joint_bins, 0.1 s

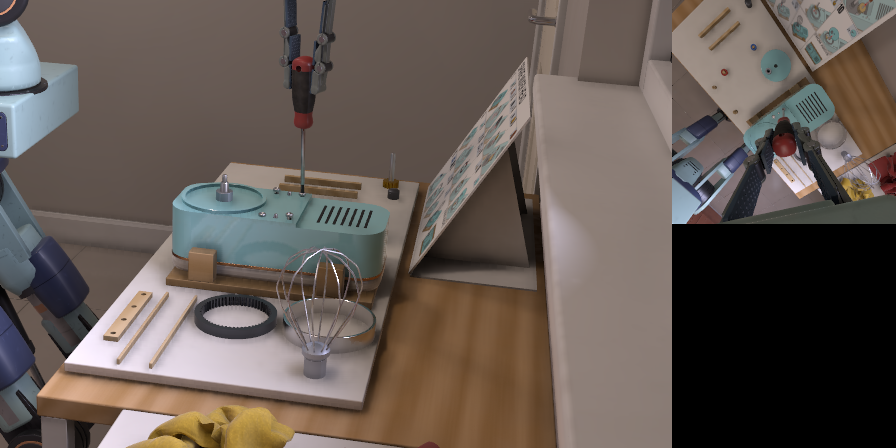R joints -23 21 -36 99 14 64 96, 497 -45 1023, 0 1 -100, 92 -40 -1, 31. Torso joints 329. Base. Camera 685 -1514 1366, -8 93 -35, 99 11 6

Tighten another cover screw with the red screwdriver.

125 129 124 128 130 128 147 40 128 128 128 128
